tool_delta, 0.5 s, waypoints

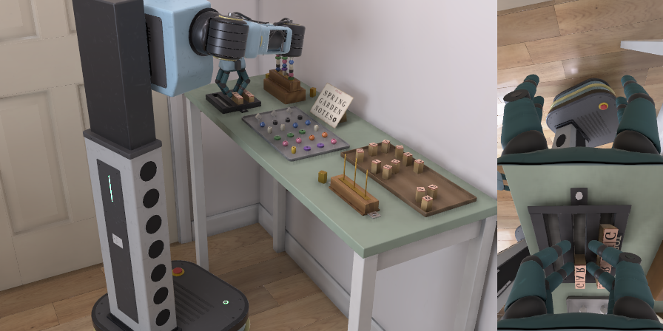R -64 765 1970, -2 100 2, 90 1 44, 24, tips 19 -20 131, 19 19 131, -19 17 129, -19 -17 130. L -452 1162 1970, 0 100 0, 96 0 30, 112, tips 19 66 131, 19 -66 131, -19 -66 131, -19 66 131. Base. Camera 1626, -1 47 88, 100 1 0

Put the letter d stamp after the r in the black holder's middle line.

R495502476500501500501t500500500i500500500m500503501r500497501 L500500500 B500500500
